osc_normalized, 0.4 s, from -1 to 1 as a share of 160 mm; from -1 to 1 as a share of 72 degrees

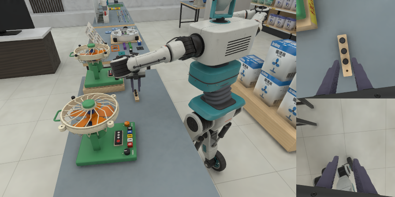R 352 -285 211, 0 0 -100, -55 -83 0, 38. L 385 352 72, 13 -4 -99, -34 -94 0, 32. Base. Camera -579 794 756, 71 -39 -59, -50 -86 -2

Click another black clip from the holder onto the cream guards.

[0.000, 0.000, 0.000, 0.000, 0.000, 0.000, 0.41, -0.004, 0.011, -0.132, 0.000, 0.000, 0.021, 0.49, 0.000, 0.000, 0.000]
